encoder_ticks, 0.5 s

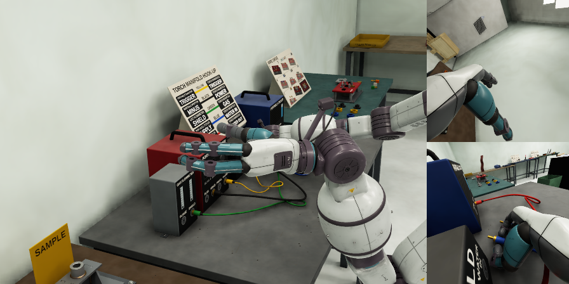R joints 41 53 -27 62 7 -85 155, 630 -873 -1, 42 -50 -75, -79 -62 -3, 14, tips 25 34 133, 26 82 134, 8 54 92. L joints 45 -3 20 133 -2 -66 80, 692 377 546, 95 -31 10, -31 -95 -2, 119, tips 21 14 152, 30 -130 154, 6 -130 154. Torso joints 537. Base. Camera 531 1241 881, 16 -92 -36, -99 -16 -4
2519,2655,1741,2751,2127,1078,3817,14,25,34,133,26,82,134,8,54,92,2559,2009,2281,3556,2028,1303,2956,119,21,14,152,30,-130,154,6,-130,154,537,0,0,2048

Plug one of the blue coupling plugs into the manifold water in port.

2517,2655,1742,2753,2128,1079,3819,7,25,38,133,26,76,135,8,55,94,2562,2009,2280,3556,2027,1302,2956,119,21,13,152,30,-130,154,6,-130,154,537,0,0,2048
